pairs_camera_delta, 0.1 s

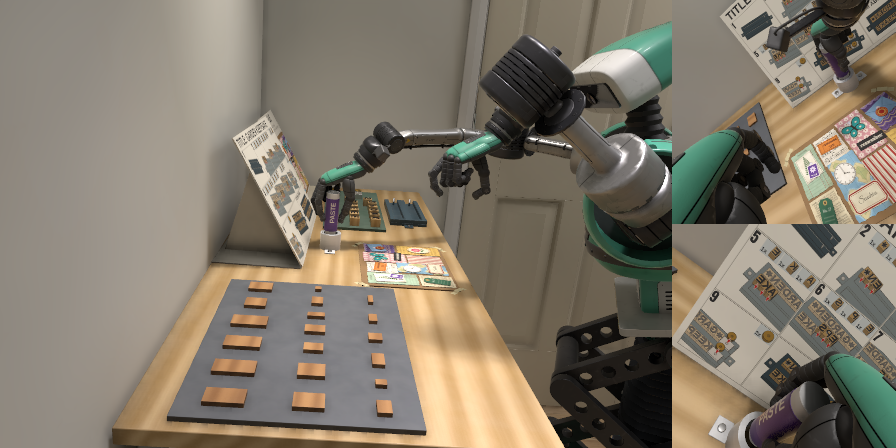R -11 -19 1338, -14 96 23, -99 -14 -3, 24, tips 15 25 125, 24 65 126, 6 64 125, -10 43 56, -22 42 51. L 242 -55 1153, -8 96 28, 100 7 2, 37, tips 15 -11 114, 15 -83 115, 6 -44 74, -10 -40 66, -21 -39 59. Base. Camera 440, 6 -96 -28

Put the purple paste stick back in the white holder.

R: position x=+2 y=+2 z=-2 rotation rx=+3.7 ry=-1.0 rz=+4.0 grip=-15 thumb thumb_x=+1 thumb_y=+9 thumb_z=-2 index index_x=-1 index_y=-7 index_z=-2 middle middle_x=+0 middle_y=-2 middle_z=-1 ring ring_x=+0 ring_y=+0 ring_z=+0 little little_x=+0 little_y=+0 little_z=+0 | L: position x=+0 y=+0 z=+0 grip=+1 thumb thumb_x=+0 thumb_y=+0 thumb_z=+0 index index_x=+0 index_y=-1 index_z=+0 middle middle_x=+0 middle_y=+0 middle_z=+0 ring ring_x=+0 ring_y=+0 ring_z=+0 little little_x=+0 little_y=+0 little_z=+0 | base forward=+0 left=+0 turn_left=+0.0
